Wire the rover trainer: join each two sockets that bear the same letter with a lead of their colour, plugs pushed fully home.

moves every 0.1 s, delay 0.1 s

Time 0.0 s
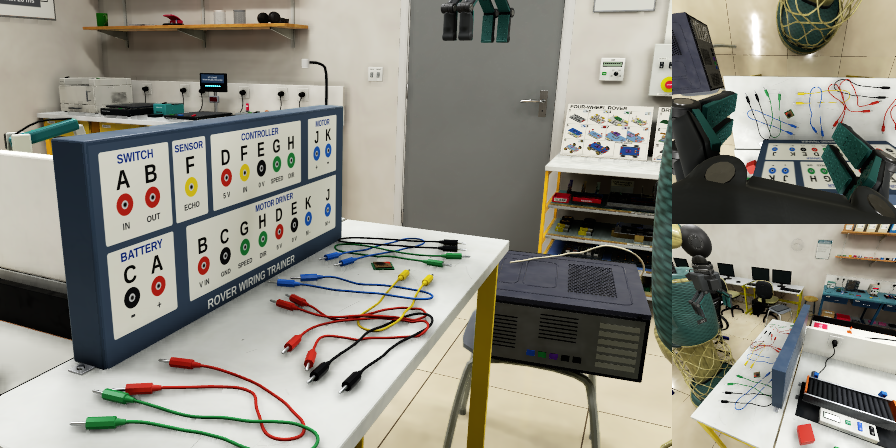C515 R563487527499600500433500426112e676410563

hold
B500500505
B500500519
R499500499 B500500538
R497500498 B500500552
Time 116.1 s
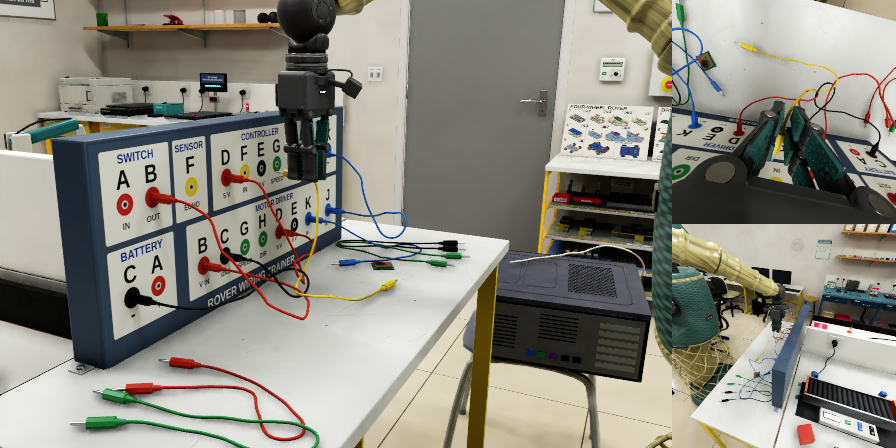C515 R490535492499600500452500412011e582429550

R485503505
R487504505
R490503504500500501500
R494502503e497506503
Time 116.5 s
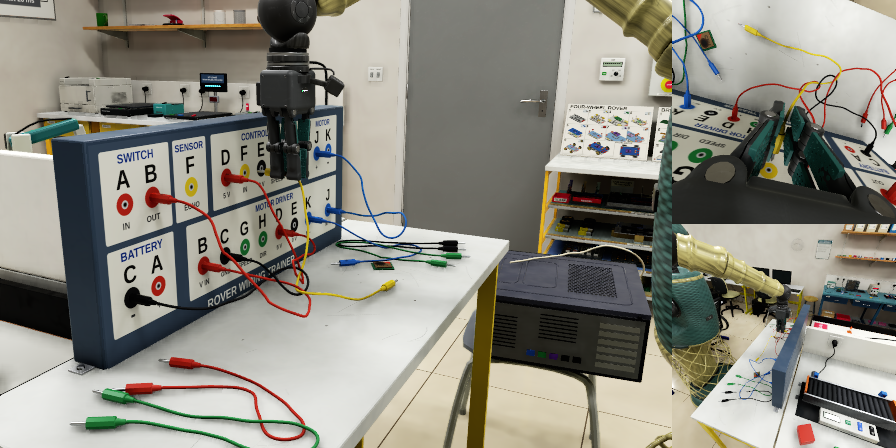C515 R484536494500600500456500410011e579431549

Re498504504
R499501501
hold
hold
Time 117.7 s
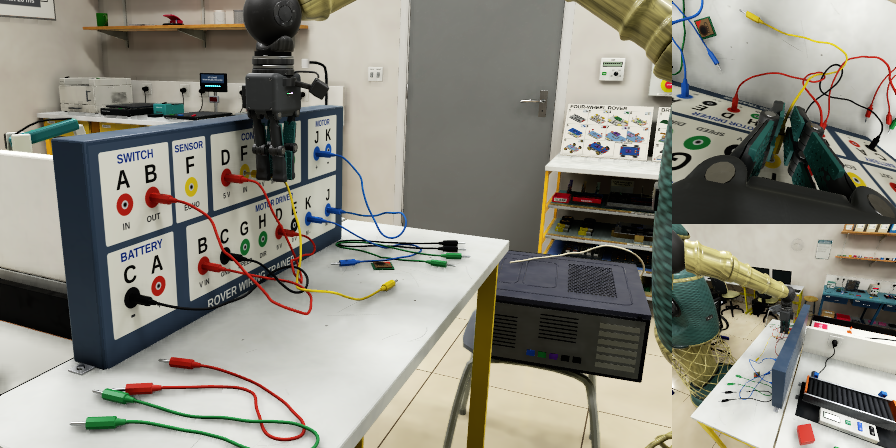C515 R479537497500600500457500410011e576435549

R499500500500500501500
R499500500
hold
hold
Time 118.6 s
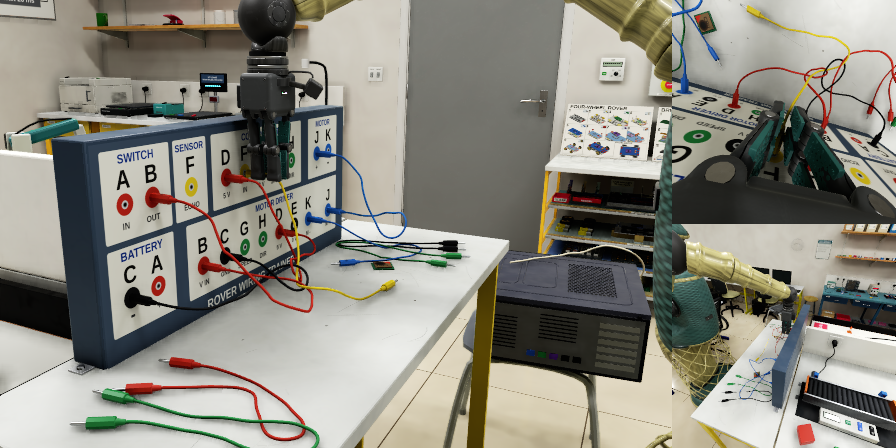C515 R477537498500600499457500410011e574436549

R483500510
R485501509
hold
R491501506
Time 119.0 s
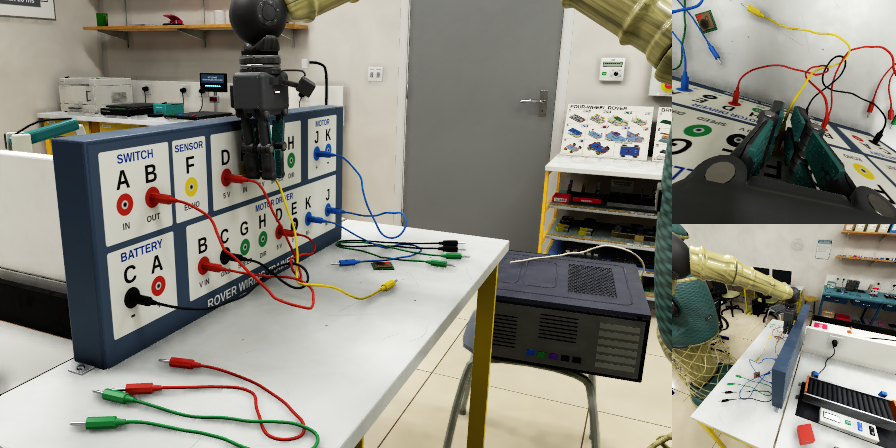C515 R475537499502600498457500410012e573438549

R495501504
R499500501
R503500499501500502512
R503500498
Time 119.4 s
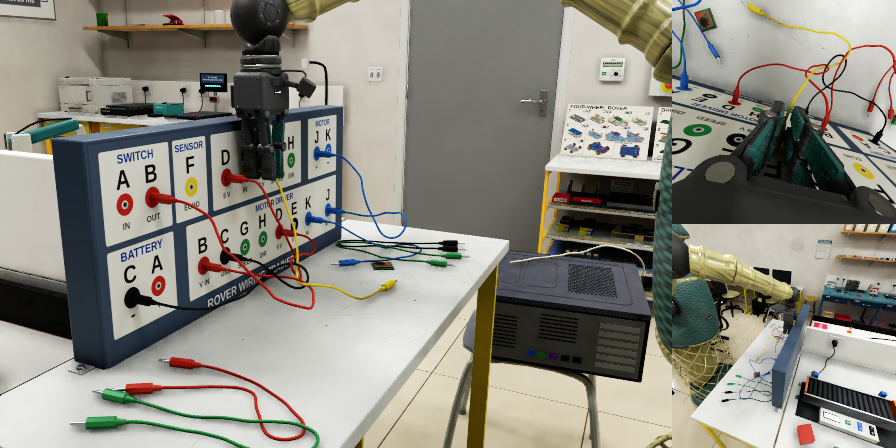C515 R475537499501600499457499410011e575437550

R503500498
hold
hold
hold
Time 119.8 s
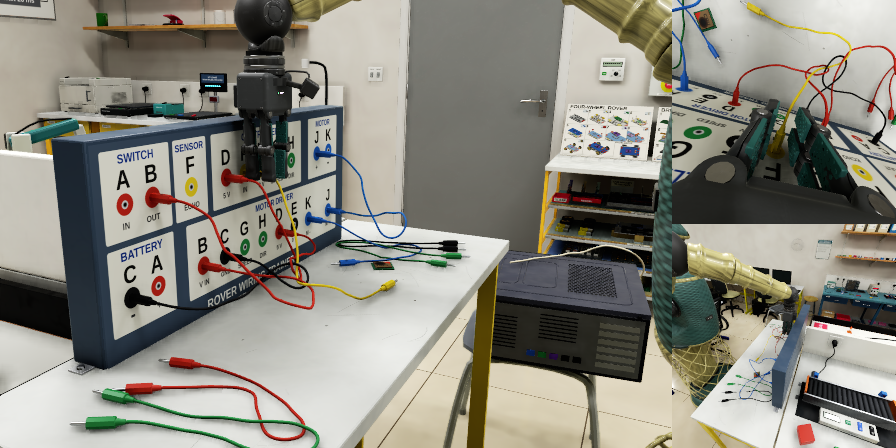C515 R476537499500600499457499410023e575436549

R504495498
R509489495
R521483489e515485502
R533482484500502500500e521480503
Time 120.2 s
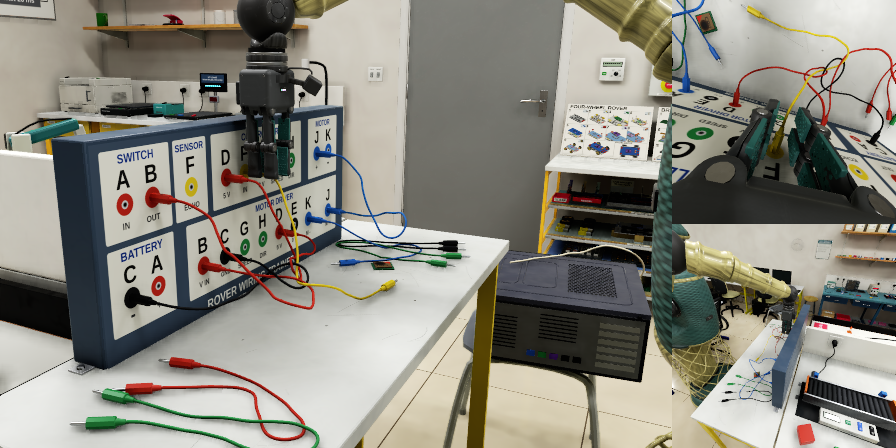C515 R479534497500600499457499410023e578432549

R542489483500509500500e524476500
R544500483500517500500e523475495
R538511489500526500500e518478491
R531519495500533499500e512480486
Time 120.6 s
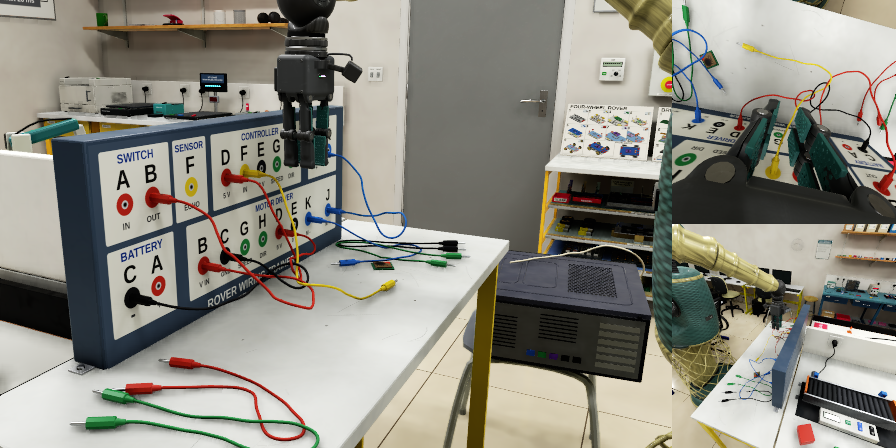C515 R496531490499600500441499419023e588422548

R525525500500537499500e506482482
R522527502500539499500e503483479
R520526504500539499500e502484477
R519526506500539500514e501485475
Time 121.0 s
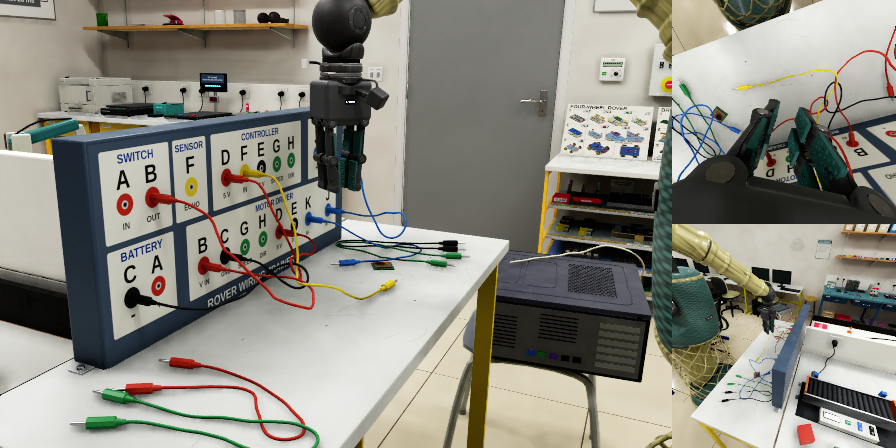C515 R507542490499600500407499463023e590414539

R519526508500539500500e500486474
R520526509500539500500e497487472
R518524510500536500500e496489473
R516524510500533500500e494493474
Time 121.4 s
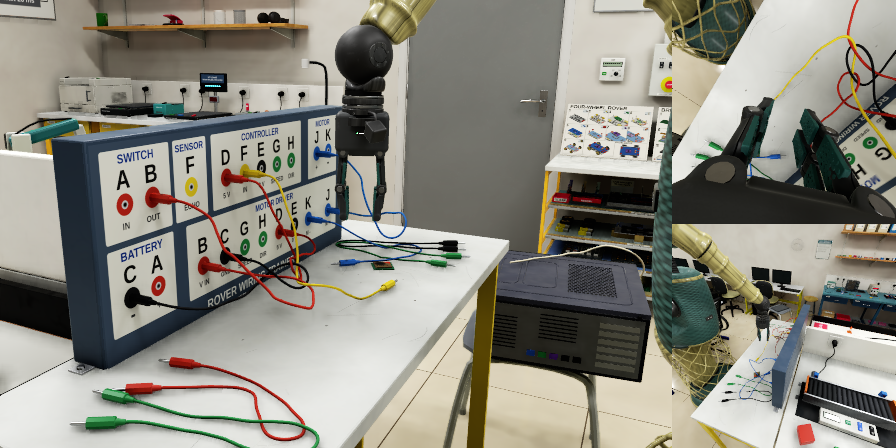C515 R515554494499600500402499520038e590408527

R513527509501526500500e489499478
R510530507501519500500e483505482
R506534504500511500500e477511485
R503536501e474516488
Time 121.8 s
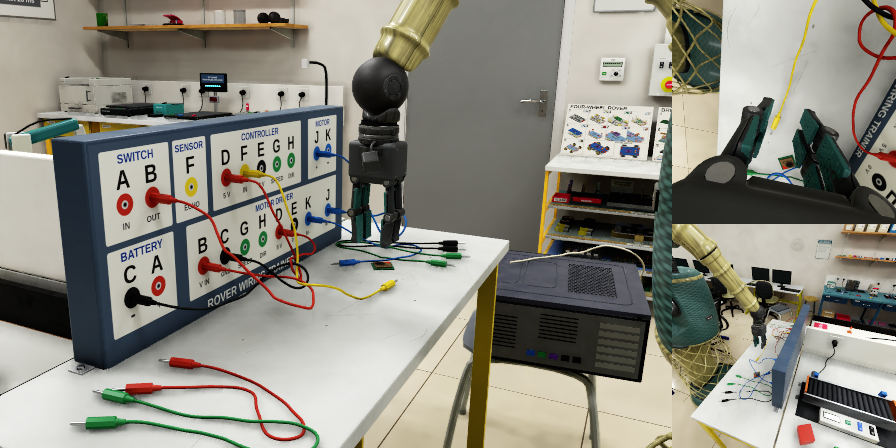C515 R520566497499600500415499553038e583410519

R501532500e476517491
R500525500500500500500e481514493
R500516500e488510495
R500508500e494505497
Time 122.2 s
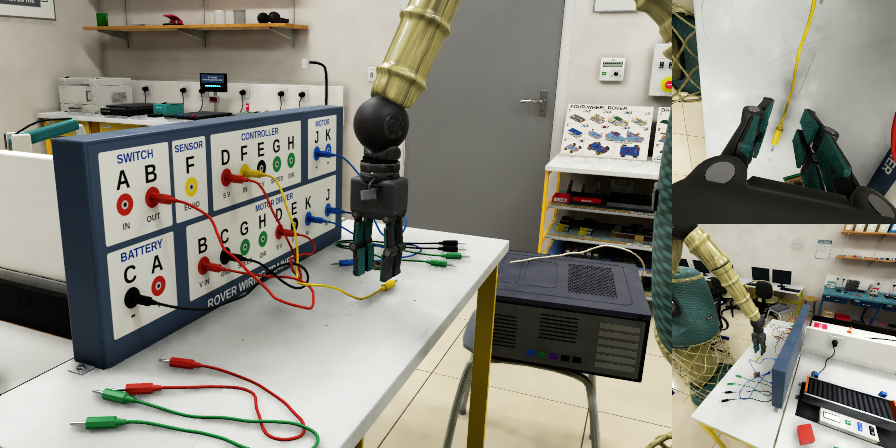C515 R521579498499600500416499554038e574416516

R501503500e498502498
Re499500499
hold
hold
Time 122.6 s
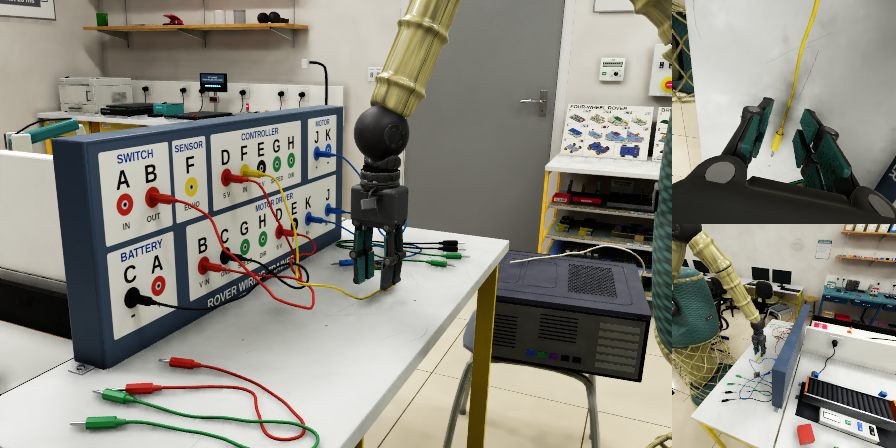C515 R521580498499600500416499554038e574417516

R501502501500500500483
R502504504500501500500
R504508507
R505511508500501500500
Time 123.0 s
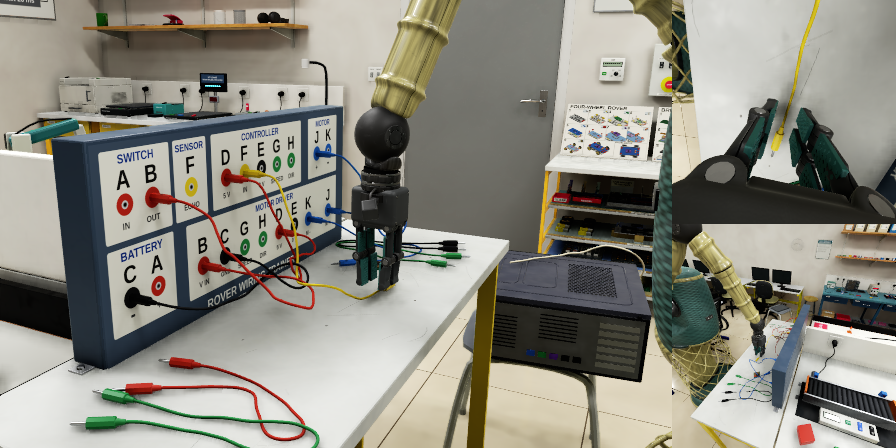C515 R521581499499600500417499555020e573418516

R504511506
R502509503
R501506500
R500504500501501500479
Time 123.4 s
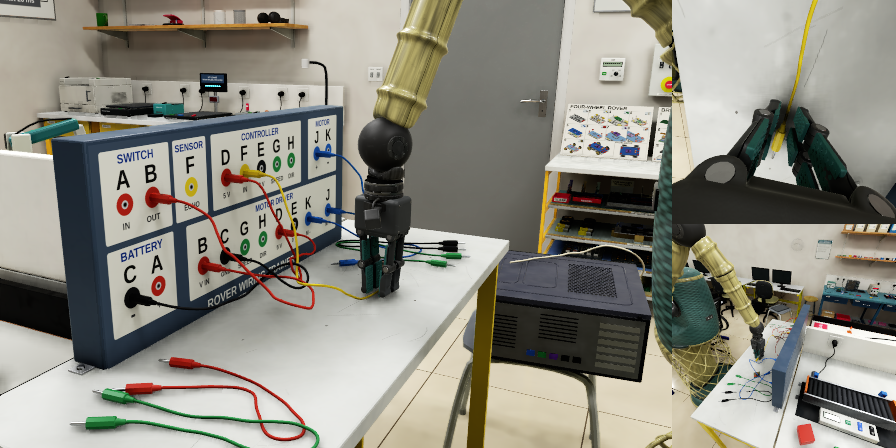C515 R523586501499600500417499555020e571420516

hold
R500501500500500500500
hold
R500500499
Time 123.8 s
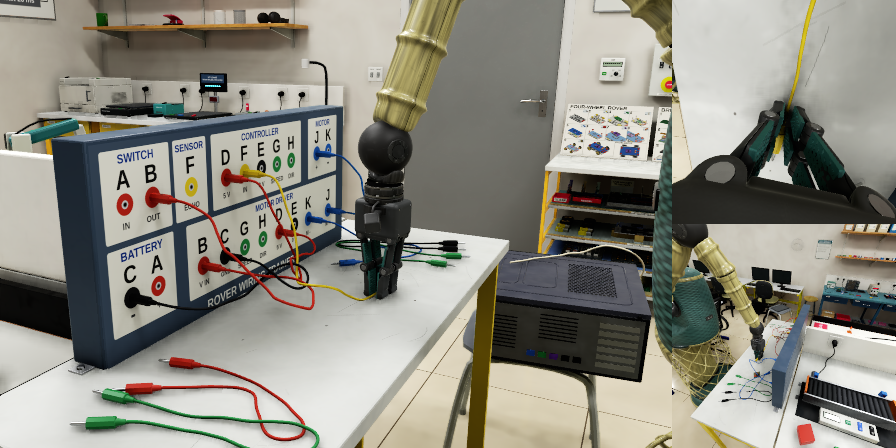C515 R523586501499600500417499556011e570420515

R501496499e504498504
R504490497
R513481493500499500500
R520472488500497500500
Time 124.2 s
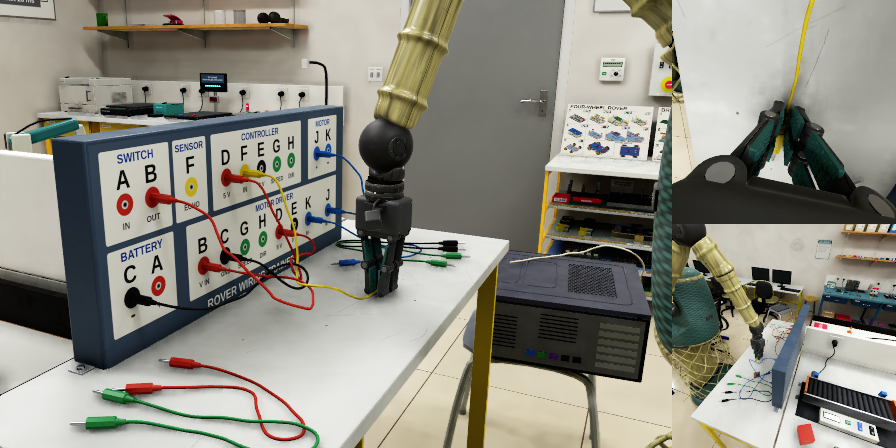C515 R524584500499600500417499556011e574416515

R518464483500492500500e531474501
R509461481500487499500e532478509
R496459483500482499500e529485518
R485457484500477499500e524491527
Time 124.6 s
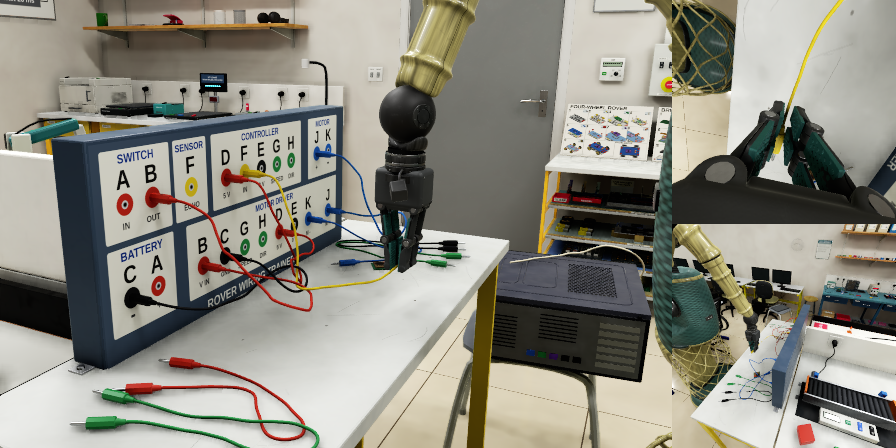C515 R530568493499600501410499543011e587407517

R478454484499474500500e521497530
R477454484499472500500e517501529
R477453484500472500500e513504527
R476454485500472500500e508506524
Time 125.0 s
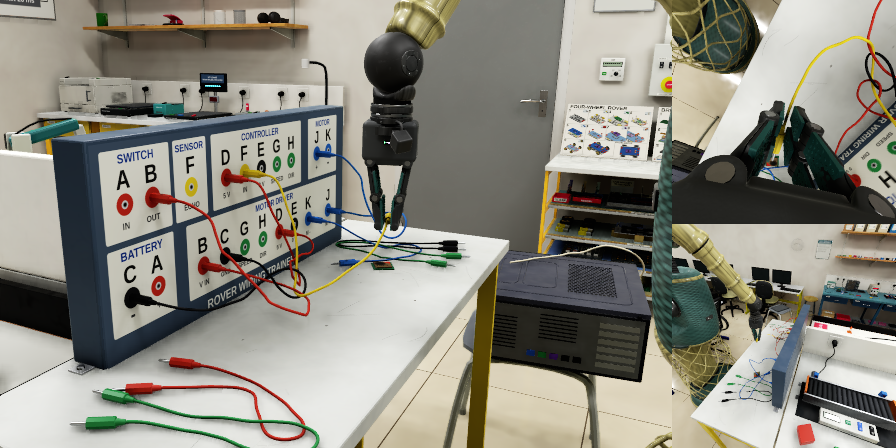C515 R521548486499600500400499505011e595406529

R474458484500471500500e501509520
R471462480500469500500e493512515
R467470476500468499500e483516509
R464479472499468499500e474520502
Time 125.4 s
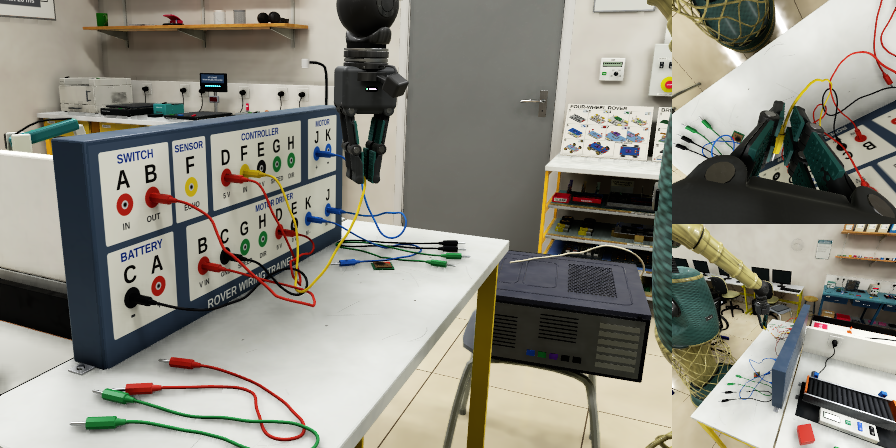C515 R510530478499600501408499461011e592410535

R462489469499469500500e467523497
R462497469500471501500e464524492
R464501471500474501500e465525489
R466504474499476501500e467524489
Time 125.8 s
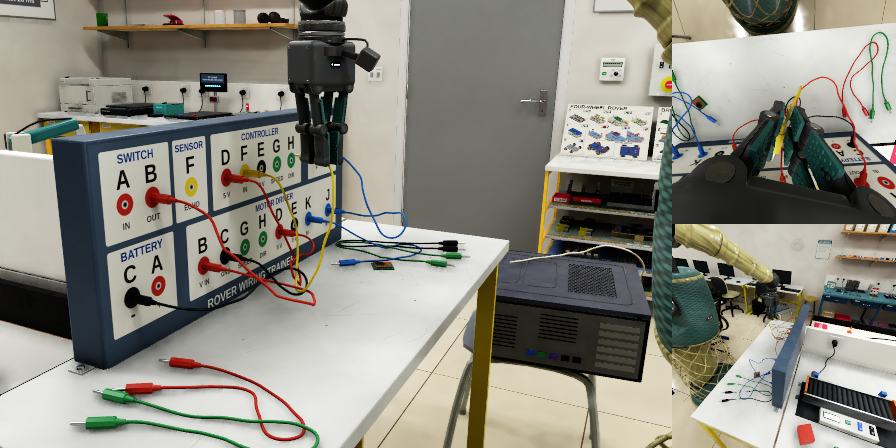C515 R494526466499600500434500425011e578421532

R467507482499481501500e471523491
R468510492500487500500e474523493
R468515502500493500500e478523495
R468517510500497501500e482521498
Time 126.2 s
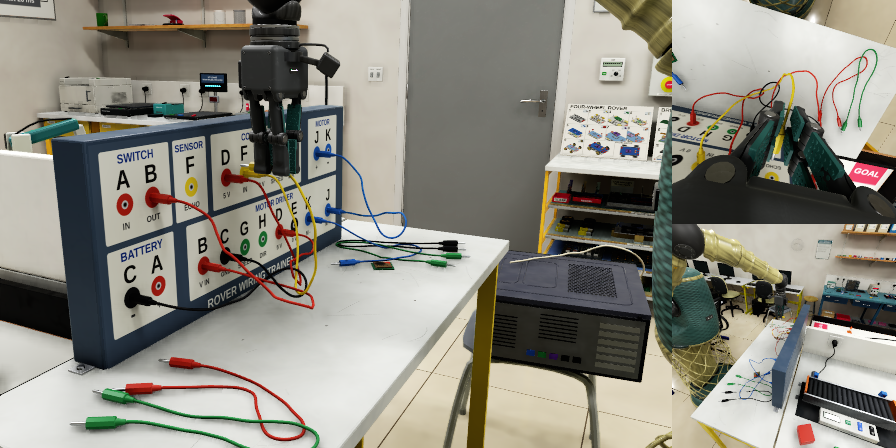C515 R480529460500600500455500411011e566431529

R473517511
R479514510
R487508507500500501500
R493504504
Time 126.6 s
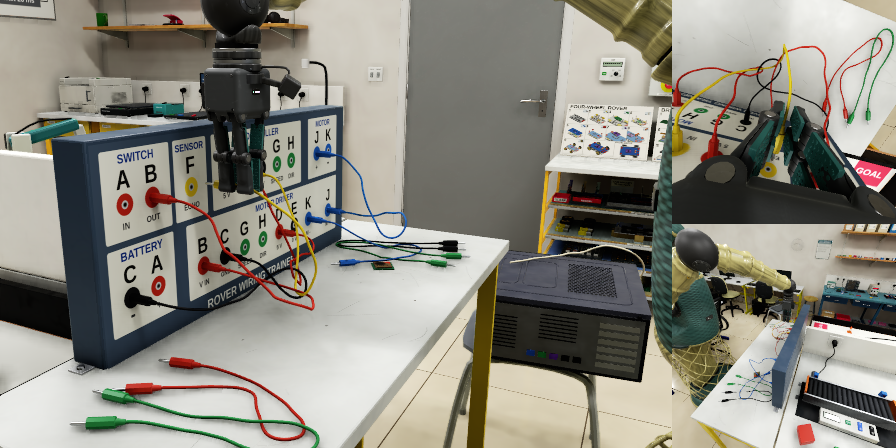C515 R469536464499600500456500410011e561437528

hold
hold
R500500499
hold
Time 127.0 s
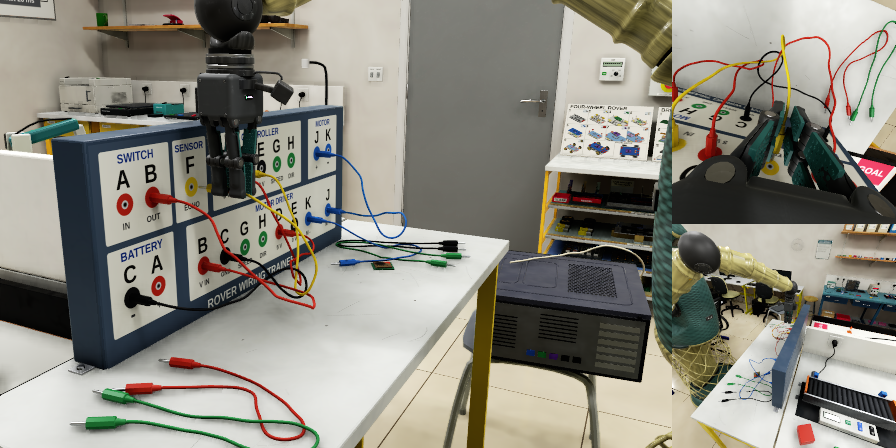C515 R468537465499600500456499410011e561437528

R500500500
R498500501
R496500501
R493500502
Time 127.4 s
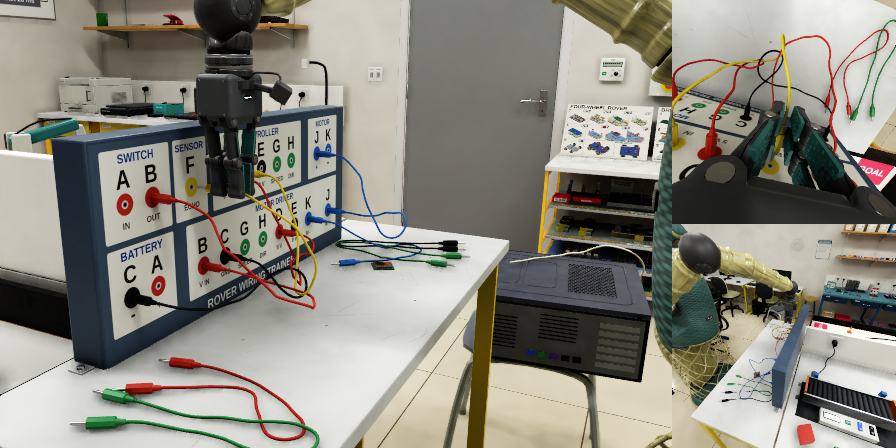C515 R467537465499600500456499410011e560438528

R491500504
R492500504
R495500503e497506502
hold
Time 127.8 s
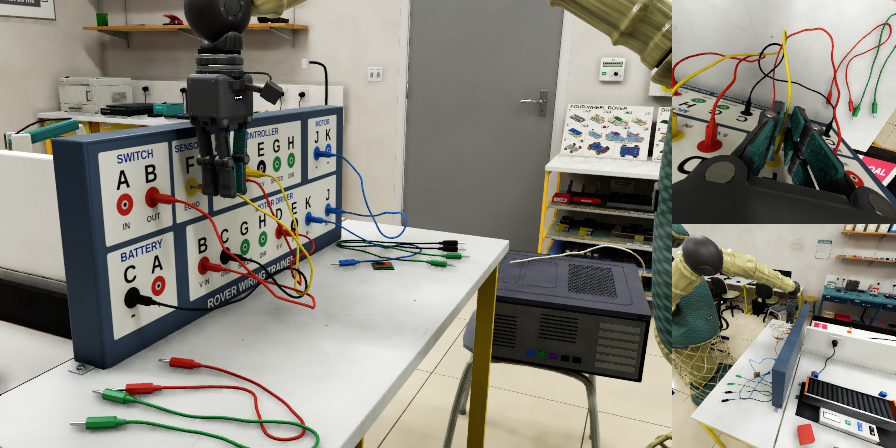C515 R464537467499600500456500410011e559440528

R498500500
R499499500500500500500
hold
R499500500
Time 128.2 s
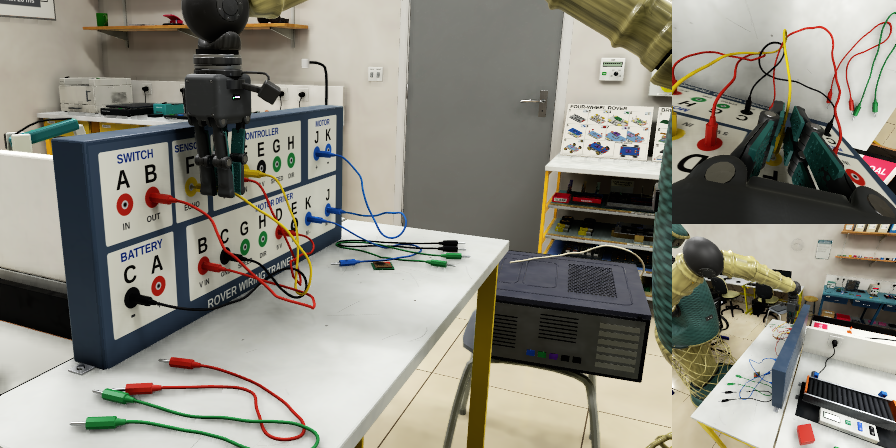C515 R463537467500600500456500410011e559440528

R496500502
R493500504
R488500507
R485500510
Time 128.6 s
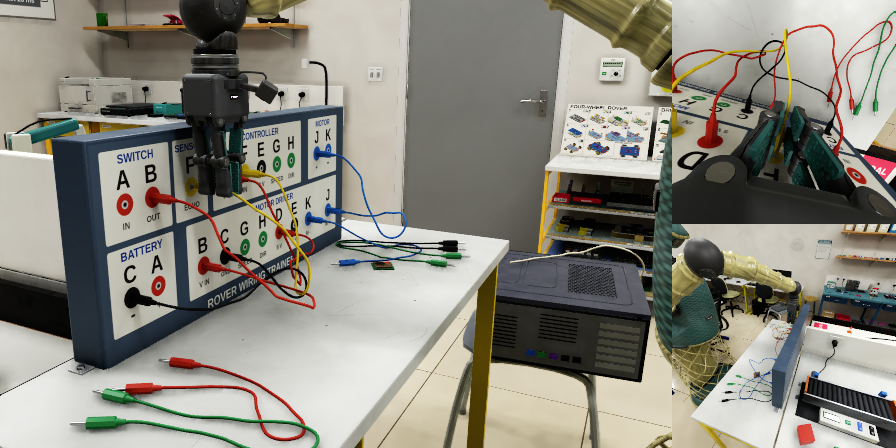C515 R462537468500600500456500410011e558442527

R485500510
R483501512
R484501511
hold
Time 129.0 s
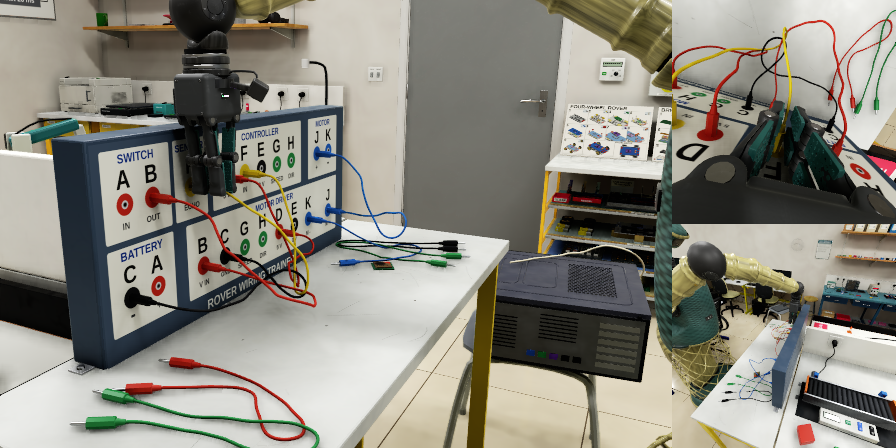C515 R460537469502600499457500410012e556444527

R490500507
R493500505
R498500502e504495502
R503500499501500503512
